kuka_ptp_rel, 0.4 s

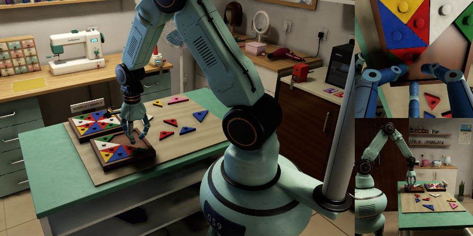R joints 81 28 118 12 32 48, 57 -435 76, 1 -3 -100, -76 -65 1, 30, tips 0 -23 146, 20 11 147, -20 12 146. Torso joints 301. Base. Camera 592 374 672, -60 -65 -48, -73 68 -1

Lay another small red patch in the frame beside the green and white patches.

PTP_REL {A1 11.23, A2 1.66, A3 -1.63, A4 -1.24, A5 2.08, A6 -3.37}
GRIP(30.8)
